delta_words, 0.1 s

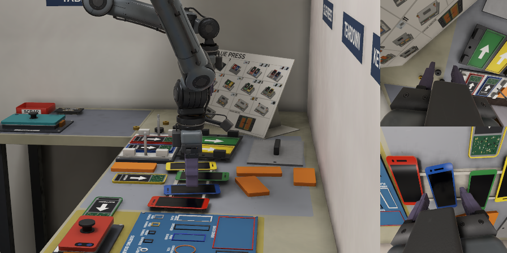R -2 508 1481, 0 100 0, -3 0 100, 78. L 56 413 2070, 0 100 0, -13 0 -99, 43. Base. Camera 556, 0 25 97, 100 1 0

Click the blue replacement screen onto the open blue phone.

R down 2 tipaway 0 L right 0 tipaway 0 B500500500
